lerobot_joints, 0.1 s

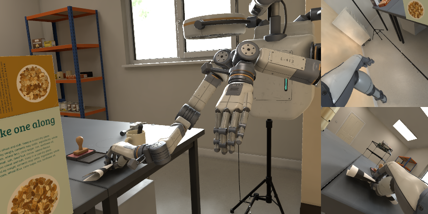R joints 31 26 -29 59 -42 -96 102, 470 -477 765, 1 -68 -74, -1 -74 68, 0, tips 16 43 123, 21 57 125, 4 56 125, -12 51 122, -27 53 109. L joints 77 13 -68 87 42 -93 64, 531 -16 931, 0 0 -100, -100 0 0, 96, tips 15 12 123, 21 -106 124, 4 -106 125, -13 -107 122, -28 -104 102. Torso joints 502. Camera 1153 202 1136, -82 -54 -17, -54 84 -7
{"right_j1.pos": 30.9, "right_j2.pos": 26.0, "right_j3.pos": -29.3, "right_j4.pos": 58.7, "right_j5.pos": -42.2, "right_j6.pos": -96.2, "right_j7.pos": 102.3, "right_grip.pos": 0, "right_thumb_x.pos": 15.8, "right_thumb_y.pos": 42.8, "right_thumb_z.pos": 122.8, "right_index_x.pos": 21.0, "right_index_y.pos": 56.7, "right_index_z.pos": 125.5, "right_middle_x.pos": 4.4, "right_middle_y.pos": 56.1, "right_middle_z.pos": 124.9, "right_ring_x.pos": -12.1, "right_ring_y.pos": 51.4, "right_ring_z.pos": 122.0, "right_little_x.pos": -27.2, "right_little_y.pos": 53.0, "right_little_z.pos": 109.2, "left_j1.pos": 77.4, "left_j2.pos": 12.7, "left_j3.pos": -68.4, "left_j4.pos": 87.1, "left_j5.pos": 41.7, "left_j6.pos": -92.6, "left_j7.pos": 63.6, "left_grip.pos": 100, "left_thumb_x.pos": 15.0, "left_thumb_y.pos": 12.0, "left_thumb_z.pos": 123.1, "left_index_x.pos": 21.1, "left_index_y.pos": -105.6, "left_index_z.pos": 124.2, "left_middle_x.pos": 4.0, "left_middle_y.pos": -106.2, "left_middle_z.pos": 125.3, "left_ring_x.pos": -12.6, "left_ring_y.pos": -106.9, "left_ring_z.pos": 121.5, "left_little_x.pos": -28.2, "left_little_y.pos": -104.4, "left_little_z.pos": 102.2, "t1.pos": 502.1}

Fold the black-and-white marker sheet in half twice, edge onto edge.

{"right_j1.pos": 30.3, "right_j2.pos": 27.6, "right_j3.pos": -27.5, "right_j4.pos": 63.3, "right_j5.pos": -35.9, "right_j6.pos": -96.5, "right_j7.pos": 99.4, "right_grip.pos": 0, "right_thumb_x.pos": 15.3, "right_thumb_y.pos": 41.9, "right_thumb_z.pos": 122.7, "right_index_x.pos": 21.0, "right_index_y.pos": 55.2, "right_index_z.pos": 124.5, "right_middle_x.pos": 4.4, "right_middle_y.pos": 57.1, "right_middle_z.pos": 124.4, "right_ring_x.pos": -12.6, "right_ring_y.pos": 55.9, "right_ring_z.pos": 122.0, "right_little_x.pos": -27.7, "right_little_y.pos": 57.1, "right_little_z.pos": 109.2, "left_j1.pos": 77.3, "left_j2.pos": 12.7, "left_j3.pos": -68.4, "left_j4.pos": 87.1, "left_j5.pos": 41.6, "left_j6.pos": -92.6, "left_j7.pos": 63.6, "left_grip.pos": 100, "left_thumb_x.pos": 15.0, "left_thumb_y.pos": 12.0, "left_thumb_z.pos": 123.1, "left_index_x.pos": 21.1, "left_index_y.pos": -105.6, "left_index_z.pos": 124.2, "left_middle_x.pos": 4.0, "left_middle_y.pos": -106.2, "left_middle_z.pos": 125.3, "left_ring_x.pos": -12.6, "left_ring_y.pos": -106.9, "left_ring_z.pos": 121.5, "left_little_x.pos": -28.2, "left_little_y.pos": -104.3, "left_little_z.pos": 102.2, "t1.pos": 502.4}
